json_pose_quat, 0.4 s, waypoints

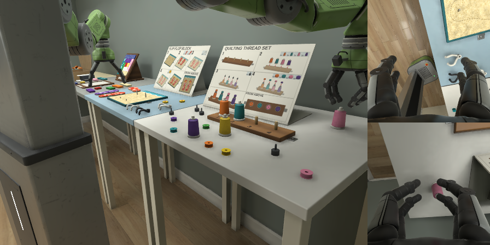R 580 -458 105, 0 0 -100, 31 95 0, 32, tips 18 -24 147, 18 25 147, -18 24 147, -18 -24 146. L 363 436 138, 0 1 -100, 86 -52 -1, 126, tips 18 74 147, 18 -74 147, -18 -74 147, -18 74 147. Base. Camera -271 -536 297, 73 61 -32, 63 -78 -5
{"right": {"position": [0.580, -0.458, 0.105], "rotation": [0.001, -0.159, -0.987, 0.001], "gripper": 0.032, "thumb": [0.018, -0.024, 0.147], "index": [0.018, 0.025, 0.147], "middle": [-0.018, 0.024, 0.147], "ring": [-0.018, -0.024, 0.146]}, "left": {"position": [0.363, 0.436, 0.138], "rotation": [0.004, -0.871, -0.491, 0.000], "gripper": 0.126, "thumb": [0.018, 0.074, 0.147], "index": [0.018, -0.074, 0.147], "middle": [-0.018, -0.074, 0.147], "ring": [-0.018, 0.074, 0.147]}, "base": [0.000, 0.000, 0.000]}

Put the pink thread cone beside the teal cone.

{"right": {"position": [0.579, -0.453, 0.108], "rotation": [0.000, -0.159, -0.987, 0.004], "middle": [-0.018, 0.025, 0.147]}, "left": {"position": [0.361, 0.441, 0.136], "rotation": [0.001, -0.871, -0.492, 0.000]}, "base": [0.023, -0.035, 0.070]}
